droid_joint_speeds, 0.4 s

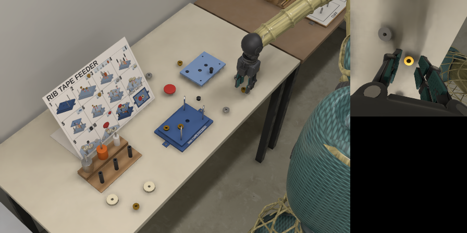R joints 143 67 27 136 -87 -69 -19, 498 -337 45, 1 0 -100, -97 23 -1, 40. Torso joints 570. Base. Camera 154 985 1486, 28 -56 -78, -89 -46 0

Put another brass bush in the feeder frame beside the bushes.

[-0.06, -0.02, -0.03, -0.01, -0.06, 0.06, 0.02, 0.64, 0.000, 0.000, 0.000, 0.000]
